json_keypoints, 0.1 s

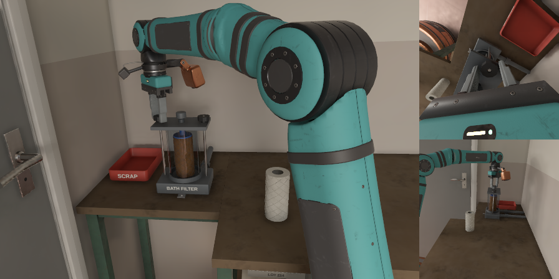R 778 18 228, 0 0 -100, 100 5 0, 43. Camera -50 324 469, 81 -47 -35, -51 -86 -4
{"arm": {"points": [777.9, 17.5, 347.6, 746.1, 16.4, 227.6, 809.3, 19.7, 227.5]}}

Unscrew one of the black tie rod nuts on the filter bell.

{"arm": {"points": [777.4, 17.4, 347.8, 746.2, 24.4, 227.8, 808.3, 11.6, 227.7]}}
